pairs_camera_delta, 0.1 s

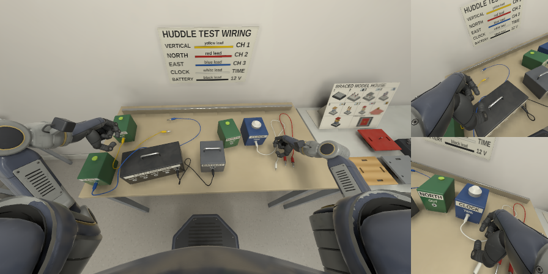R 350 67 693, -39 54 75, 1 -81 59, 11, tips 18 28 106, 18 65 107, 6 43 74, -10 40 66, -21 39 60. L -303 16 473, 35 54 77, 2 81 -58, 9, tips 18 -30 106, 18 -64 108, 6 -43 74, -10 -40 66, -22 -39 60. Base. Camera 701, 0 -58 -81

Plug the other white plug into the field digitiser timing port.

R: position x=+10 y=+11 z=+8 rotation rx=+0.4 ry=-8.3 rz=-11.9 grip=-1 thumb thumb_x=+0 thumb_y=+0 thumb_z=+0 index index_x=-1 index_y=+0 index_z=+0 middle middle_x=+0 middle_y=+0 middle_z=+0 ring ring_x=+0 ring_y=+0 ring_z=+0 little little_x=+0 little_y=+0 little_z=+0 | L: position x=+0 y=+0 z=+0 index index_x=+0 index_y=+0 index_z=+0 middle middle_x=+0 middle_y=+0 middle_z=+0 ring ring_x=+0 ring_y=+0 ring_z=+0 little little_x=+0 little_y=+0 little_z=-1 | base forward=+0 left=+0 turn_left=+0.0
